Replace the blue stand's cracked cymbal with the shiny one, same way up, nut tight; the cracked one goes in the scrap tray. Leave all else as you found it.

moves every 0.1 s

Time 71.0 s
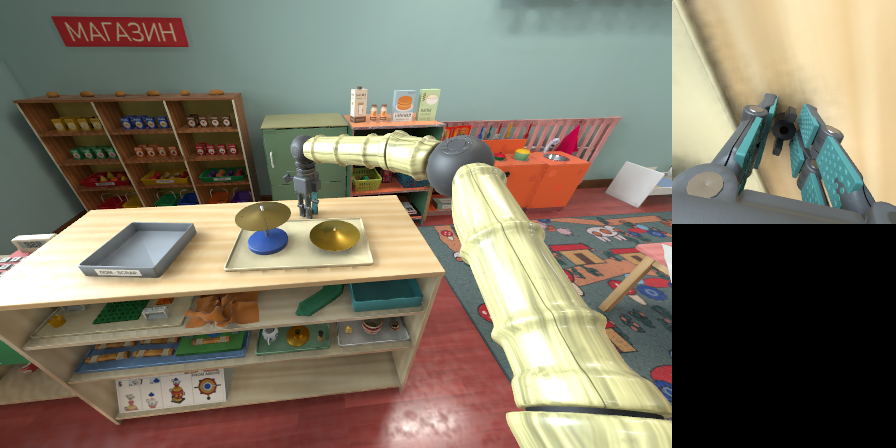C534 R475621445500600500548500588027e559546361

R500500499
hold
R500500500
R500499500
R500496500
R500491500
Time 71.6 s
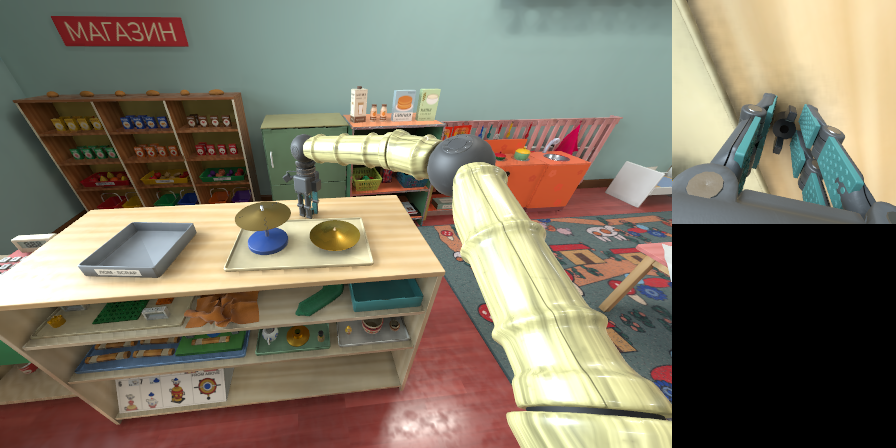C534 R475620445500600500548500588027e559545361

R500484500
R500478498500500501500
R502473492500502506500e521488495
R506473483501504512500e543486492
R511481471501506521500e565477484
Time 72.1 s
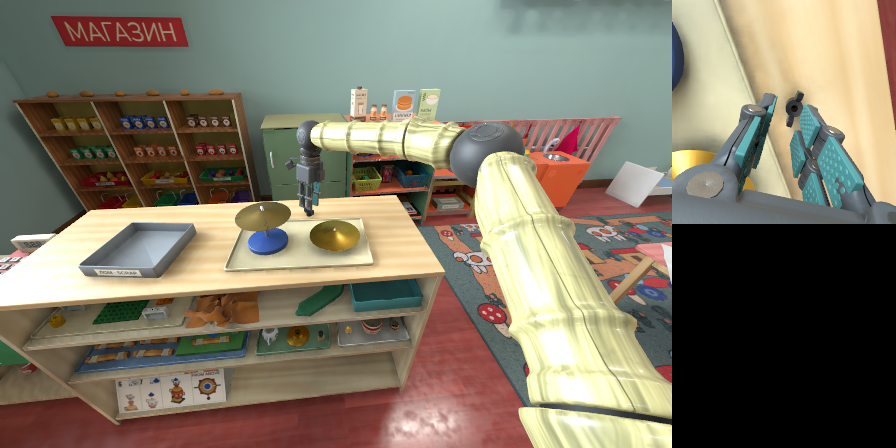C534 R476609441491600501550504587027e568539358

R511489462500509529500e578475476
R511493459497511532500e581490475
R509496459495511532500e582515478
R506498460493511533500e579532480
R503497461492513534500e573541479
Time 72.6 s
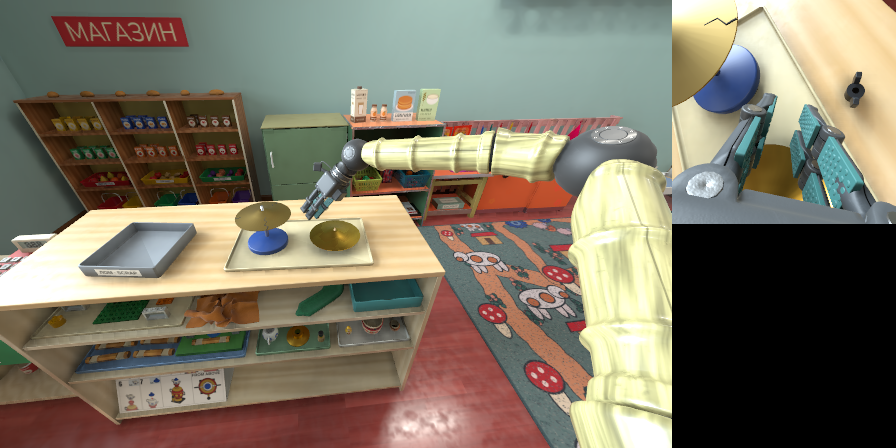C534 R481605418436576504554542573027e609539347

R500496462490515534500e564546479
R497496464488515533500e556553480
R495496466488516532500
R493496468487517531500
R491496470487518530500
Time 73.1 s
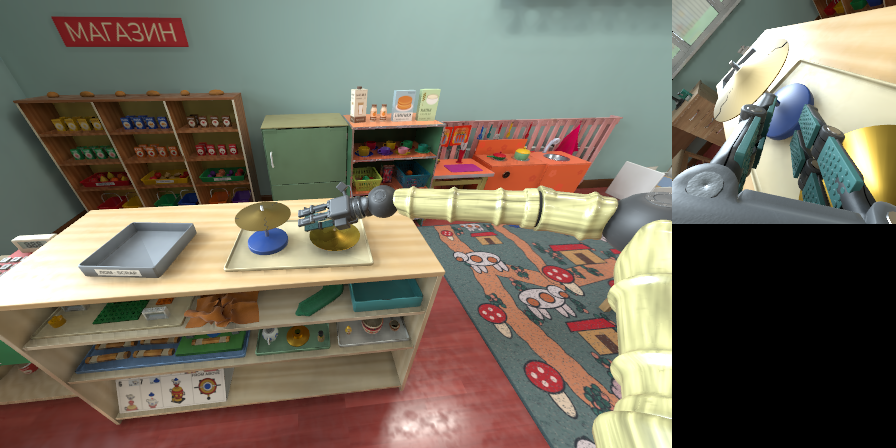C534 R478603400407532518536582545027e636562337

R491497472488518529500
R490498473488520528500
R490498473487521528500e505557496
R489497474488520527500e496554501
R489496476489519526500
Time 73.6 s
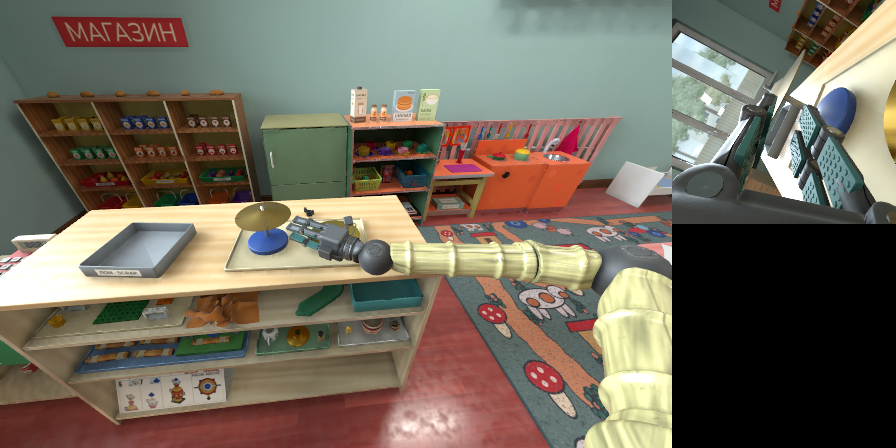C534 R473601387413494549502599517027e641590334

R492498481491516520500
R495500487494511513500
R497499493498506507500
R498500497
R499501499500500501500
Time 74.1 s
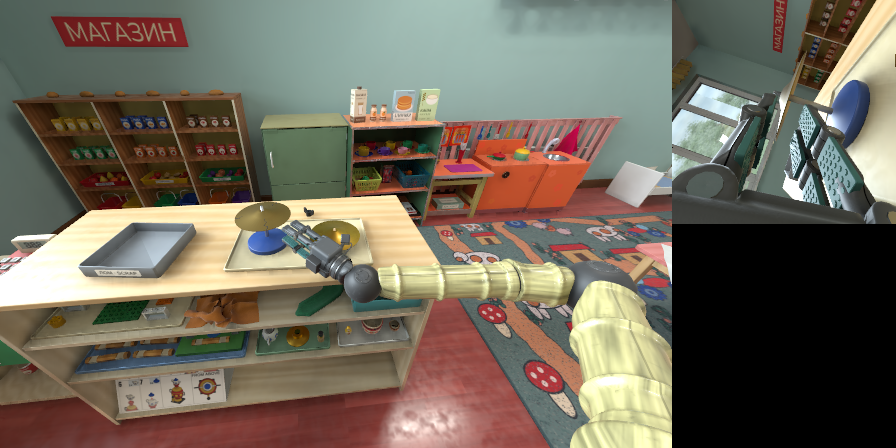C534 R471601382423484561487599510027e635602337

hold
R499500500
R496499503
R492498506
R486496510
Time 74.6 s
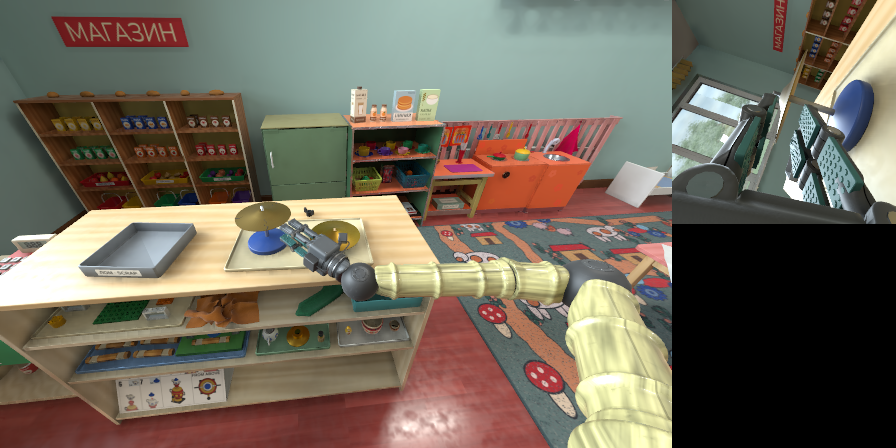C534 R469600384422484561487599510027e634603338

R481495514
R479496515
R481496514
R486496511
R491498507
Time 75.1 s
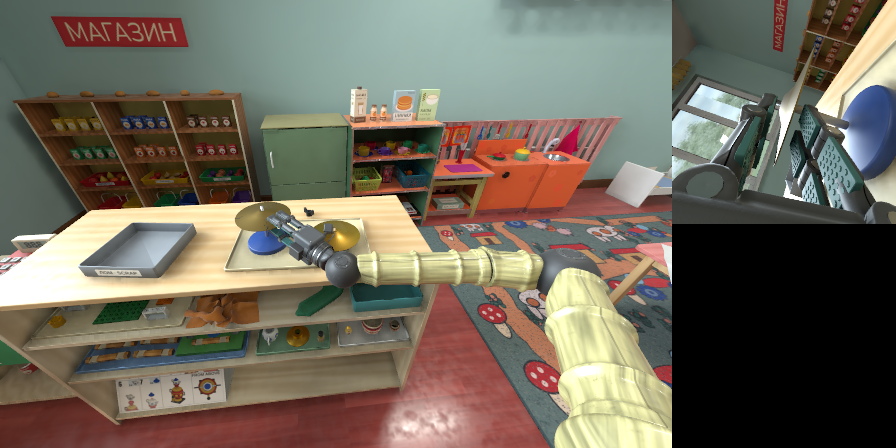C534 R460598391422484561487599510027e624601345

R496499503
hold
hold
hold
R499500500500500500473
hold
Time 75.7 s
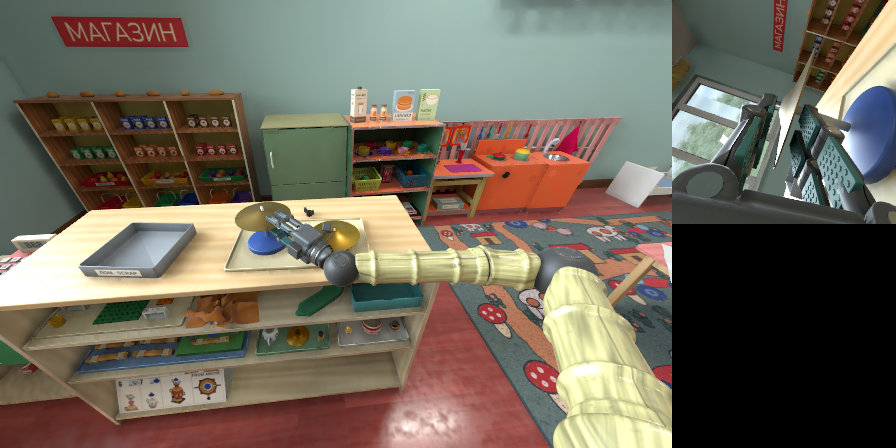C534 R459598391422484561487599510023e623600346

hold
hold
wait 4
R500499500
hold
R500498500
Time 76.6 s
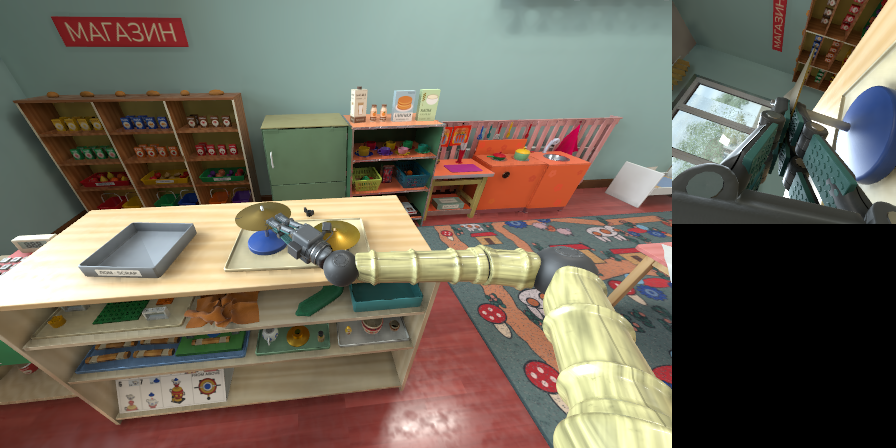C534 R459598392422484561487599510003e623600346

R500496500
R500491499
R500484499
R498478497
R495473491
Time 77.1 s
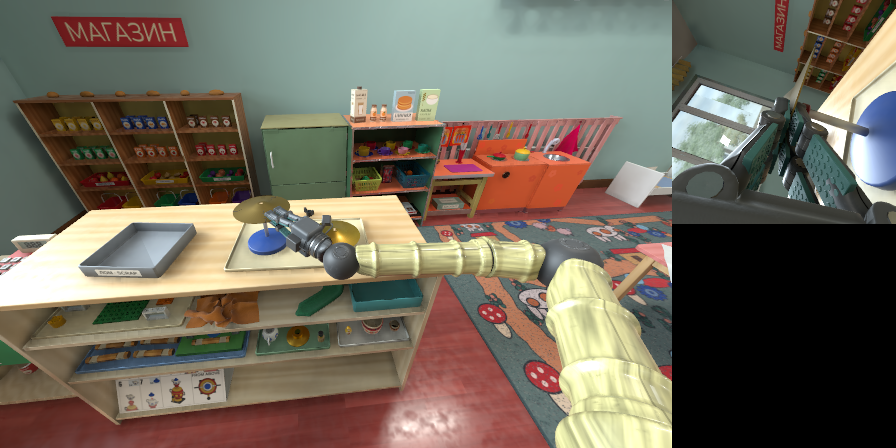C534 R459590391423484561487599510003e623595346

R490472481500500499500e492476507
R484474469499500498500e486473510
R480476460498500498500
R478477456498501498500
R477478455498501498500e470473515
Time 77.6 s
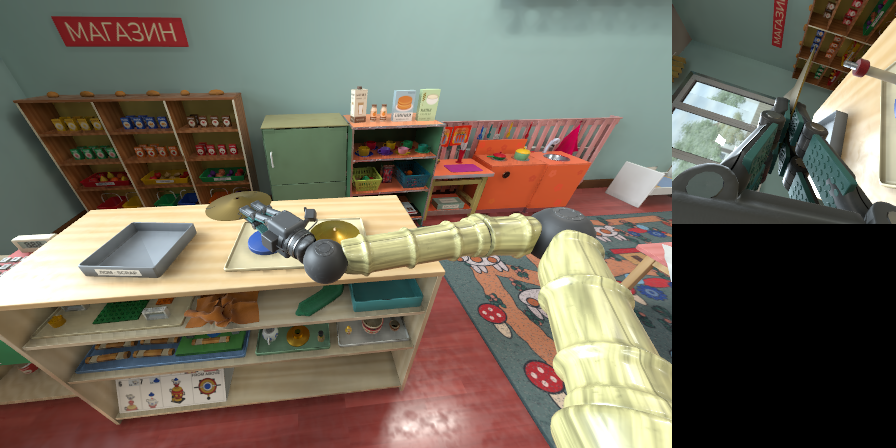C534 R450577372423489563491599506003e615579352

R477478455498500498500e467473514
R476478456498500498500e464471514
R473479457498500497500e458470514
R470481457498500497500
R468481459498500497500
